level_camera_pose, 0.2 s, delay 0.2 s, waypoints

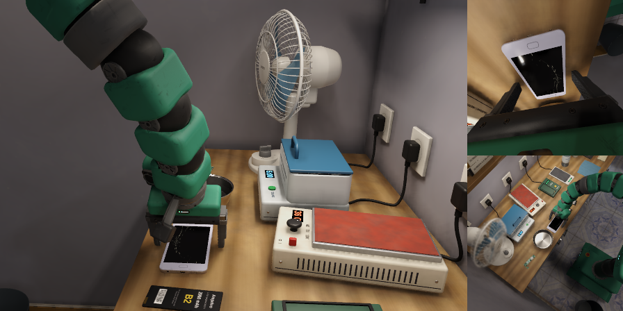R -67 389 633, 1 91 41, -100 0 2, 101. Camera 405, 1 34 94, 100 -3 0
R483597408501591541400500502101

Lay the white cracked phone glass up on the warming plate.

R483597408500591540400499503070
